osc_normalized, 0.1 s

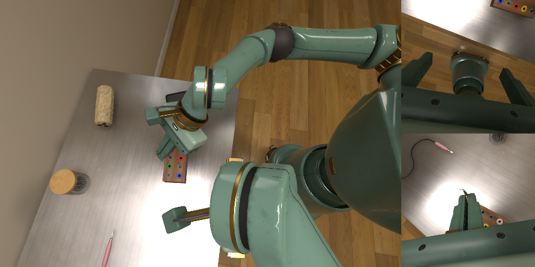R 705 18 217, 52 41 -75, 62 -78 0, 3. L 555 130 300, 0 0 -100, 0 -100 0, 110. Camera 603 127 700, 2 -31 -95, -100 -3 -2

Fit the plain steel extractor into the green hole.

[0.000, -0.002, -0.009, 0.000, 0.000, 0.000, 1.00, 0.000, 0.000, 0.000, 0.000, 0.000, 0.000, -1.00]
